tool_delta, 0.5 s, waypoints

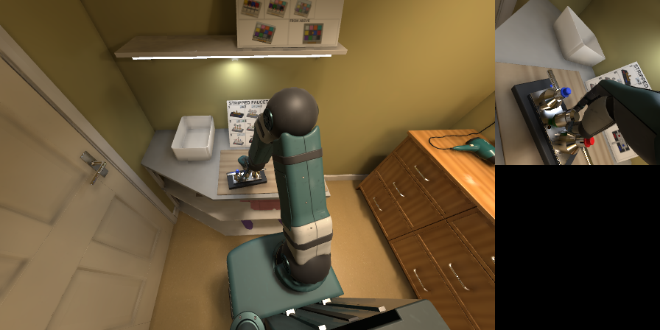R -4 715 531, 17 98 11, -54 -1 84, 10, tips 14 29 124, 16 64 125, 6 43 70. Base. Head -12 52. Camera 821, 0 78 62, 100 0 0

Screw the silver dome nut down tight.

R497498501490565594490t503513496i502487496m500500495 B500500499
